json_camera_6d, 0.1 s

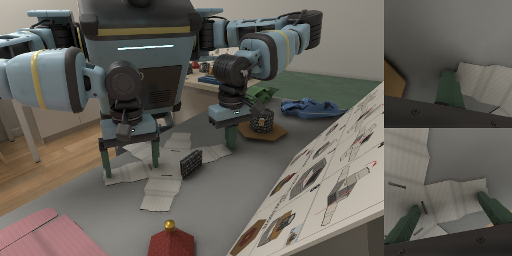R -142 92 551, -2 91 42, -92 15 -37, 100. L 109 47 645, 7 89 45, -92 23 -32, 0. Base. Camera 337, -1 -90 -44
{"right": {"position": [-0.142, 0.092, 0.551], "rotation": [0.396, 0.397, -0.828, -0.918, 0.152, -0.367], "gripper": 0.100}, "left": {"position": [0.109, 0.047, 0.645], "rotation": [0.385, 0.394, -0.835, -0.921, 0.229, -0.316], "gripper": 0.000}, "base": [0.000, 0.000, 0.000]}

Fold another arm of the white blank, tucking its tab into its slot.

{"right": {"position": [-0.142, 0.099, 0.554], "rotation": [0.394, 0.398, -0.828, -0.919, 0.145, -0.367], "gripper": 0.100}, "left": {"position": [0.107, 0.048, 0.644], "rotation": [0.383, 0.391, -0.837, -0.922, 0.223, -0.317], "gripper": 0.000}, "base": [0.000, 0.000, 0.000]}
